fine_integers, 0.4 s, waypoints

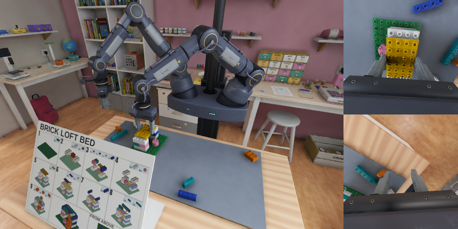R 380 -482 129, 1 0 -100, -78 -62 0, 45. L 447 -203 90, 0 0 -100, -1 -100 0, 63. Base. Camera 993 162 557, -79 -33 -51, -39 92 0
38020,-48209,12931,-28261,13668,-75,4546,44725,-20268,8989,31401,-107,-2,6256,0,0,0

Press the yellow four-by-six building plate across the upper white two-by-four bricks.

38029,-48210,12927,-28261,13667,-74,4546,44563,-20396,8688,31411,-242,22,5304,4,-1,1
